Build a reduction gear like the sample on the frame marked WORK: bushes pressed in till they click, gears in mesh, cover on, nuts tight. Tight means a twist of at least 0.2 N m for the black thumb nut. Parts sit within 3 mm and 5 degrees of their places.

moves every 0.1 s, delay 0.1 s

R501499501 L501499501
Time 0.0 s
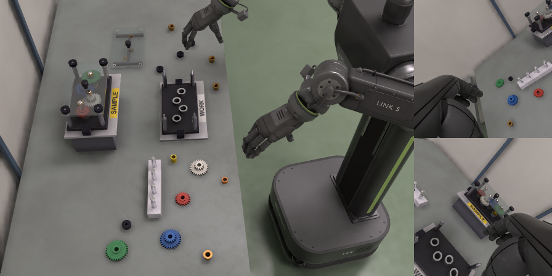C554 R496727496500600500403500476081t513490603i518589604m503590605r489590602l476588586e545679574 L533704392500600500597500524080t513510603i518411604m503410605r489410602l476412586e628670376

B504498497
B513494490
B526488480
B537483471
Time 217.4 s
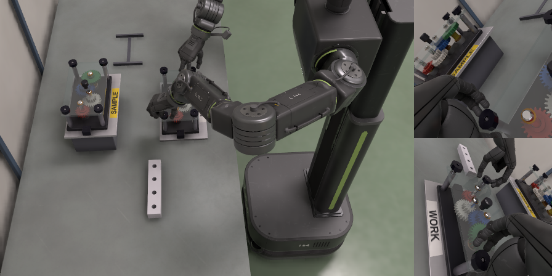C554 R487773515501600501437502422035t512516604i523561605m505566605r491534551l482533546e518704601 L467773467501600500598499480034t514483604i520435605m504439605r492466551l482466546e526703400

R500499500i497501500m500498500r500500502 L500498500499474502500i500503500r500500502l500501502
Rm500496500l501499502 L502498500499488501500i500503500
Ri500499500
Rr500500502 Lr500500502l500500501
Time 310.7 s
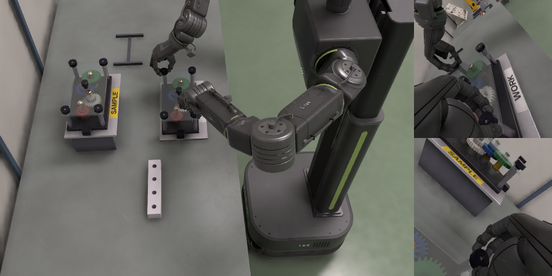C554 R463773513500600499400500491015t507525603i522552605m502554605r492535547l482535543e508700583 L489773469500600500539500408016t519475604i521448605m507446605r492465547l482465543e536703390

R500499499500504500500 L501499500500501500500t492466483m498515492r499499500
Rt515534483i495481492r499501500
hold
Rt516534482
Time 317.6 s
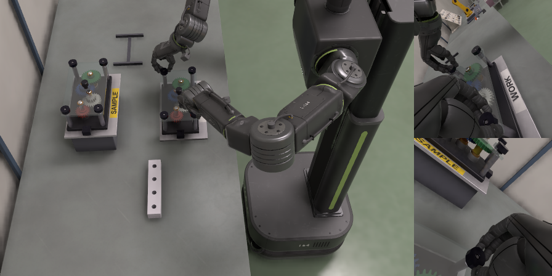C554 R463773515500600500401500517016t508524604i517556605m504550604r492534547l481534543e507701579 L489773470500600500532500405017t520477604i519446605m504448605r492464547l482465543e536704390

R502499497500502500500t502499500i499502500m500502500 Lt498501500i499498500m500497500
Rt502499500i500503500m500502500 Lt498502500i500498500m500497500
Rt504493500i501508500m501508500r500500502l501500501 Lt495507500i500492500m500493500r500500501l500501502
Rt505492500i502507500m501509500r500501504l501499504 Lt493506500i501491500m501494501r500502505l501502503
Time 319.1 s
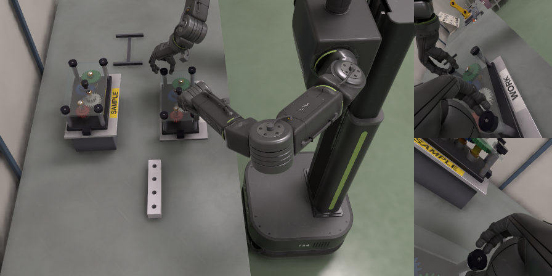C554 R463773514500600500402500519032t513517605i520562606m505561605r492534555l482533550e506701578 L489773469500600500530500405032t513483605i520438605m505438605r492466555l482467549e536705390

R501500501500482500500e505497512
R501500501500464500500
R502499501500449500500
R502499501499447500500e515499530
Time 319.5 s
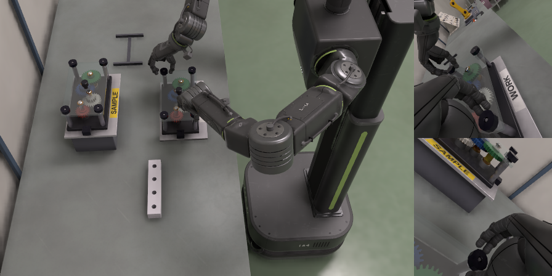C554 R463773514500600500400500496032t513517605i520562606m505561605r492534555l482533550e508701581 L489773469500600500530500405032t513483605i520438605m505438605r492466555l482468550e536705390

R501499501499461501500
R500498501499478501500 L501499500
hold
R501499500
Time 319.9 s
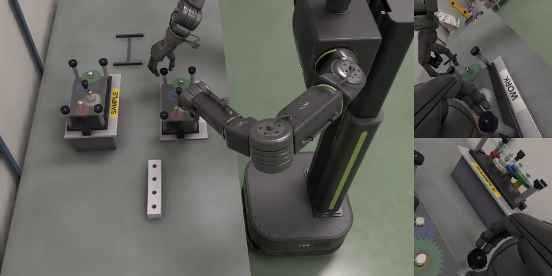C554 R463773514500600500410500456032t513517605i520562606m505561605r492534555l482533550e511700589 L489773469500600500530500405032t513483605i520438605m505438605r492466555l482468550e536705390

hold
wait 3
R502500499
hold
hold
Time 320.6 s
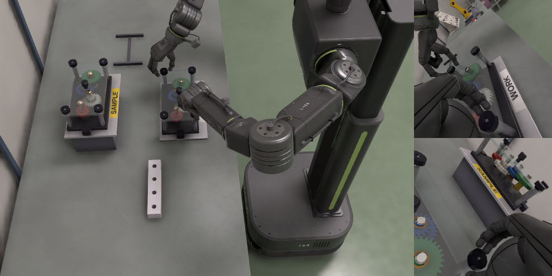C554 R463773514500600500411500455032t513517605i520562606m505561605r492534555l482533550e512700590 L489773469500600500530500405032t513483605i520438605m505438605r492466555l482468550e536705390

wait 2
Rt500505500i500494500m500495500
hold
R501499501t500505500i500494500m500495500
Rt500505500i500494500m500495500
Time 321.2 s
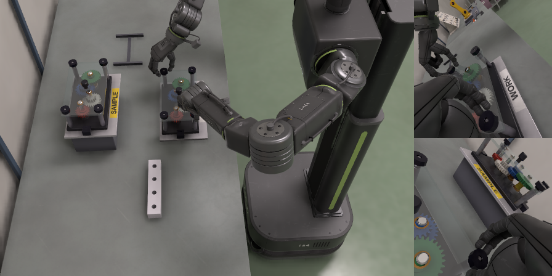C554 R463773514500600500411500455024t513521605i520557606m505557605r492534555l482533550e511700589 L489773469500600500530500405032t513483605i520438605m505438605r492466555l482468550e536705390

Rt500505500i500494500m500495500
Rt500501500i500498500m500499500
Rt501515495i499492497m500493497r500500499l501500499
R501500501500501500500t503530487i498485494m500486493r500500497l501500498
R501500500500506500500t505539479i497479491m499481490
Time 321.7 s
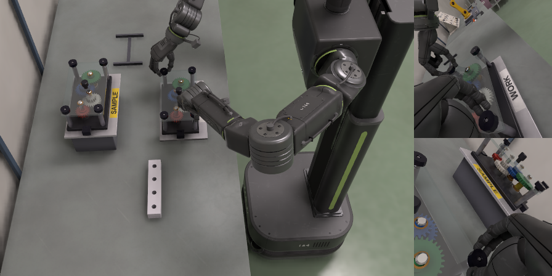C554 R463773514500600500411500455020t513522605i520555606m505555606r492534555l482533550e512700590 L489773469500600500530500405032t513483605i520438605m505438605r492466555l482468550e536705390

R501499500500512500500t504537480l500500498
R501499499500519500500t505537480i496478491m499481491r500500498l500500498
R500499499500523500500r500500498
R500499498500523500500i493478490m504487493r500500498l501500498
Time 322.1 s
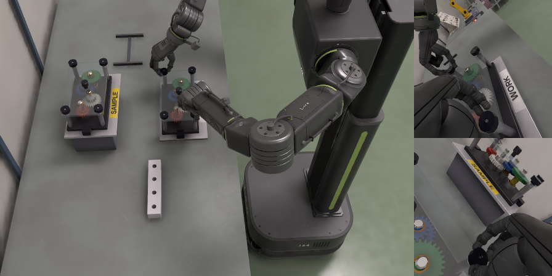C554 R463773514500600500406500465014t512526604i523554605m500550603r492534552l482533548e511701588 L489773469500600500530500405032t513483605i520438605m505438605r492466555l482468550e536705390

R500499497500521500500e493497485
R500499498500518501500t508536480m504486493r500500498l500500498
R500499498500515501500
R500499498501512500500
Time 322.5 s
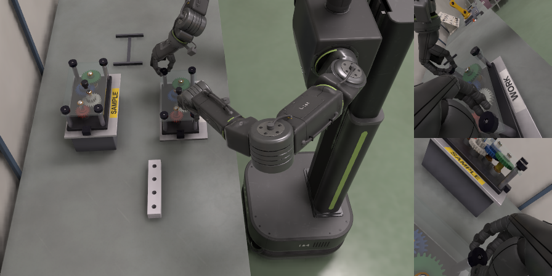C554 R463773514500600499401500489013t509526604i526551605m502551604r492534550l483533546e509701584 L489773469500600500530500405032t513483605i520438605m505438605r492466555l482468550e536705390

R499499499500510500500t512536480i491480490m503483491r499501498l500501498
R499499499500509500500
R500499500500508500500t515536480i492479490
R500499500500507500500
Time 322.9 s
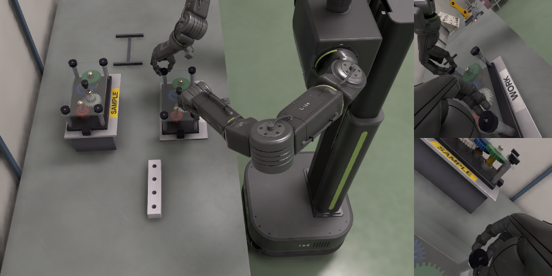C554 R463773514500600499400500502014t506526603i521553605m501552604r492535548l482534544e508701581 L489773469500600500530500405032t513483605i520438605m505438605r492466555l482468550e536705390

R501499499500506500500t516538479i498477490m502485492r500501499l500501500
R501499498500506500500
R501499498500506500500
hold
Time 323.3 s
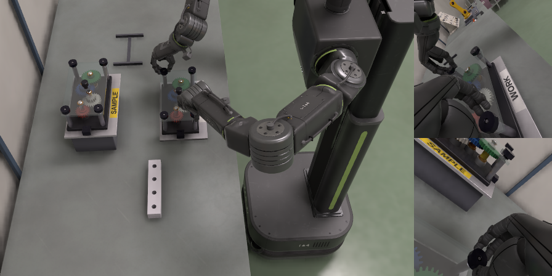C554 R463773514500600499400500509015t507525604i518554605m502551604r491535547l482535543e507701580 L489773469500600500530500405032t513483605i520438605m505438605r492466555l482468550e536705390

R501499499500503500500
Rt517538478r500501500
hold
hold
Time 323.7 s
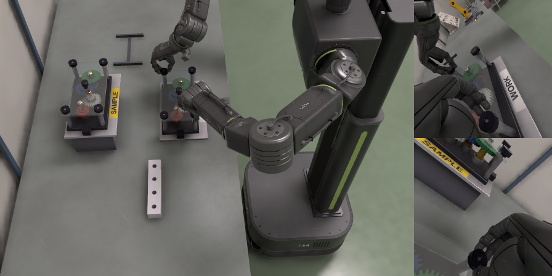C554 R463773514500600499401500513015t506525604i518554605m502551604r492536547l482535543e507701579 L489773469500600500530500405032t513483605i520438605m505438605r492466555l482468550e536705390

R501499498500501500500t510521493i499488496m502492497
R501499498500502500500t499500500i500499500m500499500r500499500
R501499498500503500500t500499500i500501500m500501500
R501499499500503500500t501499500i499502500m499501500
Rt502499500i499502500m499502500
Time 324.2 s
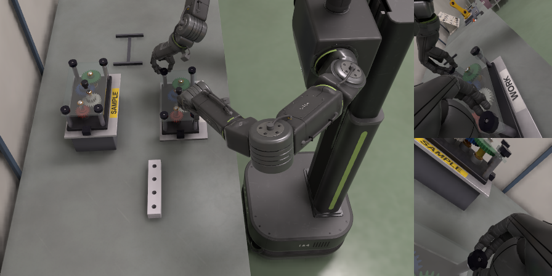C554 R463773514500600499401500514018t505523604i518555606m502553605r492536547l482535543e507701579 L489773469500600500530500405032t513483605i520438605m505438605r492466555l482468550e536705390

Rt502498500i499503500m499502500
Rt504492500i501508500m501509500r500500501l500500501
R501500500t506492500m502510500r500499505l501498503
Rt505496500i502503499m503506500l500498504
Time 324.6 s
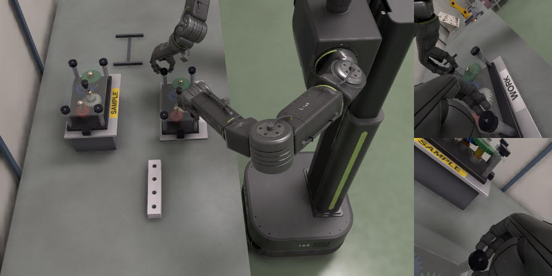C554 R463773513500600499401500516025t507520604i517559606m502556605r492535548l482535543e506701578 L489773469500600500530500405032t513483605i520438605m505438605r492466555l482468550e536705390

Rm502501500r500499503l500499502
R502494501500497500500t502502501i501498500r500500502l500500501 L501494500500496500500
R503484503500493500500m501499500r500500502l500500501 L501484499500489500500
R506474509500488500500 L499475494500482500500
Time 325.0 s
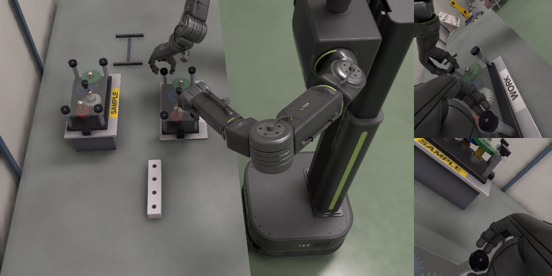C554 R463772513500600500401500514034t512516604i519562605m504562605r492534552l482533547e507700579 L489772469500600500532500405032t513483605i520438605m505438605r492466555l482468550e536703390

R512470517500486500500r500500502l500500501e518483529 L496470486500478500500e517478493
R517471525500485500500l500500501 L493472478500476500500
R521475531500485500500l501500501 L490475472500476500500e522493486
R523480535500485500500r500500501l501500501 L489480469500476500500e521502485
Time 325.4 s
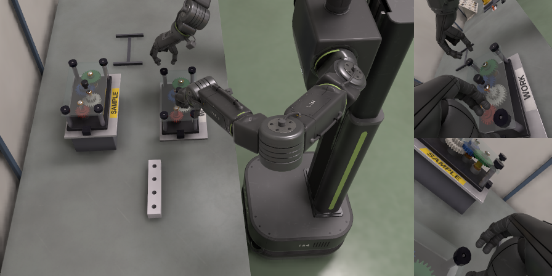C554 R466764518500600500400500501032t512517605i520561606m505562605r492534554l482533548e512696587 L488765465500600500551500414032t512483605i520438605m505438605r492466555l482468550e541698388

R524485538500484500500l500500501 L487484466500476500500
R522491535500485499500l500500501 L488490468499477501500
R519499528500487499500l500500501 L491498473499480501500
R513503519500491499500 L494503482499486500500
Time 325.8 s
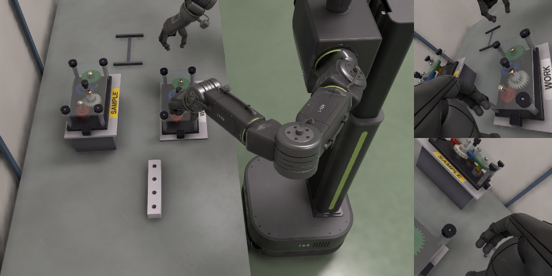C554 R473759530500600499401499483032t512517605i520561606m505562605r492534555l482533549e523695603 L484759454500600501573500431032t512483605i520438605m505438605r492466555l482468550e548699383

L497503490500492500500
hold
hold
L501500500
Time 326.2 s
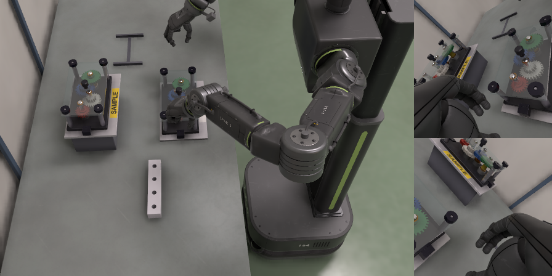C554 R476760534500600499403500475032t512517605i520561606m505562605r492534555l482533550e528698609 L482760450500600501581500441032t512483605i520438605m505438605r492466555l482468550e550700381

hold
hold
R501500500
hold
L501500499
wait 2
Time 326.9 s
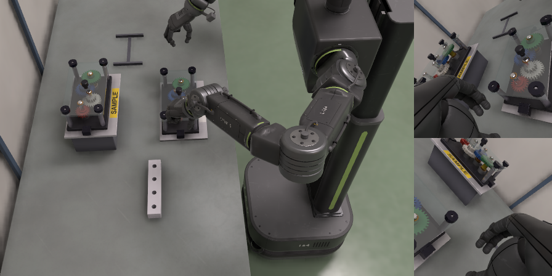C554 R476760534501600499403500476032t512517605i520561606m505562605r492534555l482533550e528698609 L482760450500600500581500441032t512483605i520438605m505438605r492466555l482468550e550700381

hold
R504498494500493500500t500498500i500502500m500502501 L496497507499493500500t500502500i500497500m500497500
R508498488500486500500t500496500i500504500m500504501 L490495514499486500500t500504500i500496500m500496500
R511502483500480501500 L484497521500481500500
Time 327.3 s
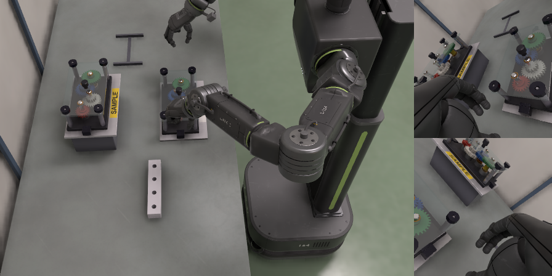C554 R476760533501600500404501472034t512516605i520562606m505563605r492534555l482533550e528698609 L481760450500600500583500444034t512484605i520437605m505437605r492466555l482468550e550699382

R512508481500479501500m500502500e495500495 L481502524500479500500
R512512480500478500500 L481507525500478501500e466492528
R512514479500478500500 L481509525500478501500e466493530
R512515479499478500500 L481512524500478501500e466497532
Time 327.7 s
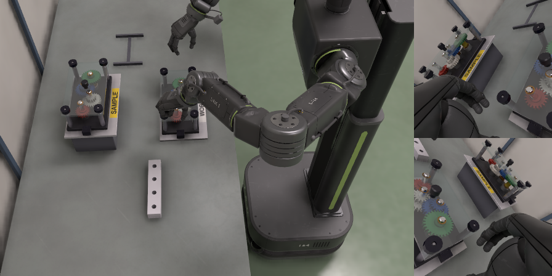C554 R480763526500600500415500447040t512513605i520565606m505565606r492534555l482533550e526698607 L474761459501600500595499468040t512487605i520434605m505435605r492466555l482468550e537695391

R513515480499479500500 L482514524500479501500e466501534
R513516480499479500500 L484518522500479501500
R512516481500479500500 L487522518500479501500
R510517483500481500500 L492524512500481501500
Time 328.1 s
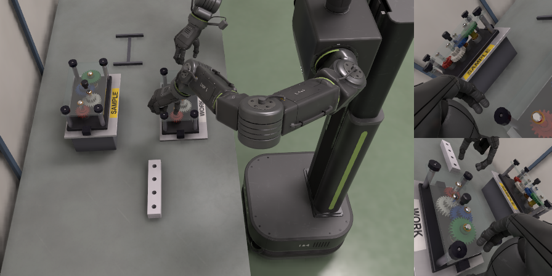C554 R484767520500600500428500430040t512513605i520565606m505565606r492534555l482533550e523699605 L469766465501600500599499489040t512487605i520434605m505434605r492466555l482468550e529696399

R508517486500484500500 L496523506500484501500
R506512491 L499516503500490501500
R504507495499495500500
hold
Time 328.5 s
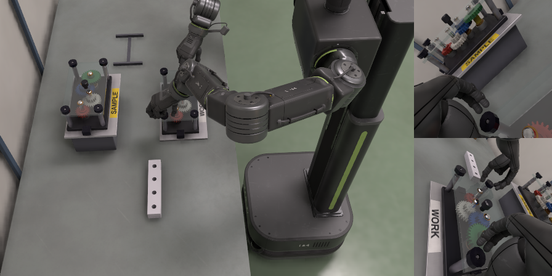C554 R486773516500600500441500419040t512513605i520565606m505565606r492534555l482533550e520701602 L467773467500600500600500506040t512487605i520434605m505434605r492466555l482468550e523700406

hold
hold
R501500499500494500500t500504500i500497500m500497500 L501500499500495500500t500496500i500503500m500503500
R501500499500489500500t500506500i500494500m500494500 L501500498500491500500t500494500i500505500m500505500
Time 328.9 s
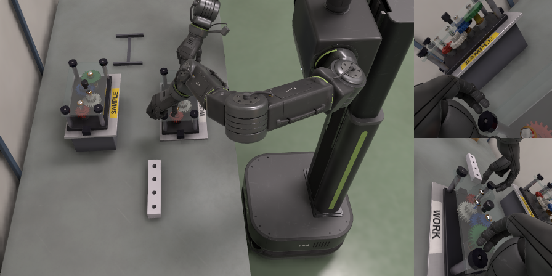C554 R486773516500600499442500419040t512513605i520565606m505565606r492534555l482533550e520701602 L467773468500600500600500507040t512487605i520434605m505435605r492466555l482468550e522700406

R501499499500490500500t500506500 L501500499500491500500t500494500m500505500
Rt500506500i500494500m500494500 Lt500495500i500505500m500505500
Rt500506500i500494500m500494500 L501499500t500496500i500505500m500505500
Rt500506500i500494500m500494500 L501499500500500500500t500496500i500505500m500505500
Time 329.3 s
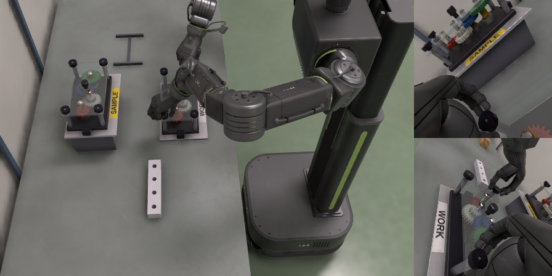C554 R486773516500600499450500413026t512520605i520558606m505558606r492534555l482533550e520700601 L467773467500600500599500516028t513481605i520440605m505441605r492466555l482468550e521701407

Rt500505500i500494500m500494500 Lt500496500i500505500m500505500
Rt500502499i500498499m500498499 Lt500495500i500505500m500505500
R502500499t502520493i499490496m500490495r500500499l500500499 Lt500500499i500501500m500505500
Rt505537481i497481492m499482490r500500497l500500498 Lt501490498i499504499m500504498
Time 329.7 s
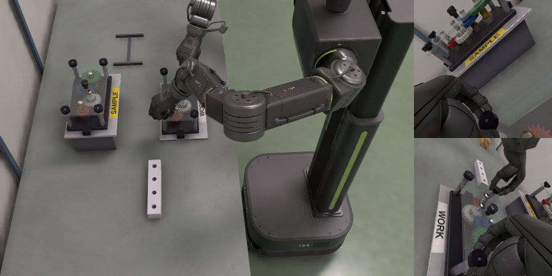C554 R486773516500600500450500413021t512522605i520555606m505555606r492534555l482533550e520700601 L466773467500600500599500515021t513478605i520445606m505445606r492466555l482468550e521700407

Rt507545471i496475489m499477487l501500498 Lt503472488i498513495m499513493r500500498l500500498
Rl501500498 Lt506458477i497521491m499519489
Rr500500498l501501498 Lt504465484i498517494m499516492r500500497l501500498
R501499499t507543472m500477487r500500498l500500498 L501499499t505466483i497518493m500517492l501500498
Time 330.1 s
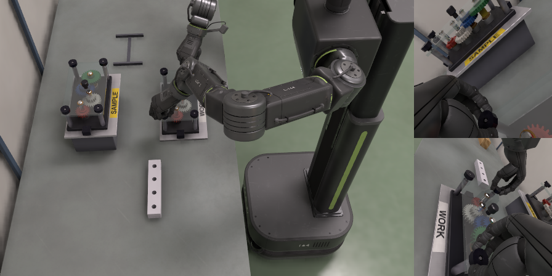C554 R486773516500600500450500413016t513525604i523553605m504554605r492534553l483533547e520700601 L467773467500600500599500515017t512476604i520446605m504447605r492466554l482467549e521701407

Rr500500498l500500498 Lt506462480i497520492m501519491r500500498
Lt506462479m501519490r500500498l500500498
Rr500500498l500500498 Lt506460476i496522490m501520489r500500498l500500498
R501499499500501500500 L500499500500501500500t507457472i493523489r500500498
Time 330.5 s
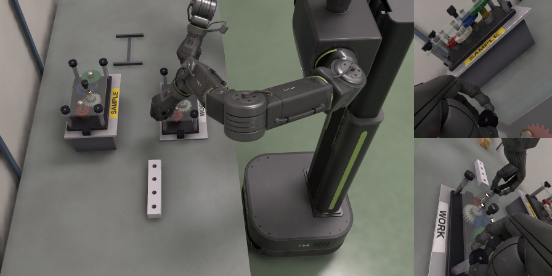C554 R486773516500600500450500413015t512525604i524551605m504554605r492534550l482533545e520700601 L467773467500600500599500515014t513475604i524447605m501450604r492466551l483467547e522701407

R501499499500505500500 L500499500500505500500i492524488m502518489r500500498l500500498
R501499499500510500500t508543471r500501498l500501499 L500499501500510500500t505457472r500500498e503496497
R501499499500513500500 L500499501500514500500i493525488m499518490r500499498l500499498
R501499499500514500500 L500499501500515501500
